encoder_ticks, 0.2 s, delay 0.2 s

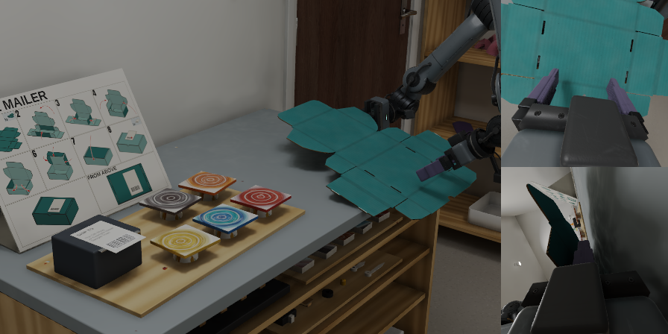R joints 35 14 -79 27 -14 63 114, 489 -45 890, 20 97 -14, -3 -14 -99, 0. L joints -23 15 -71 89 67 -15 16, 200 53 876, 79 1 -62, 1 -100 0, 94. Torso joints 718. Base. Camera -554 1672 1548, 59 -72 -36, -77 -63 1
2446,2210,1148,2360,1888,2762,3347,0,1790,2218,1241,3063,2811,1881,2236,94,718,0,0,2048

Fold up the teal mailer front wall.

2446,2209,1148,2359,1887,2762,3347,0,1873,2208,1287,3050,2741,1808,2244,94,718,0,0,2048
